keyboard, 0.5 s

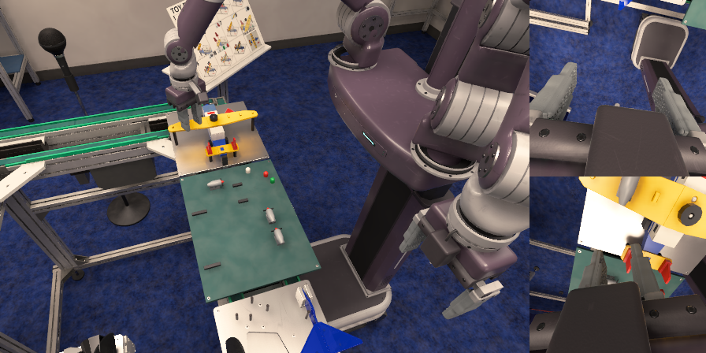R -185 616 741, 0 100 0, 67 0 74, 32. L 256 451 215, 0 100 0, -32 0 95, 94. Base. Camera 1685, 2 75 66, 100 -3 0

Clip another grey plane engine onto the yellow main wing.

R> d21 r1 s42 q20
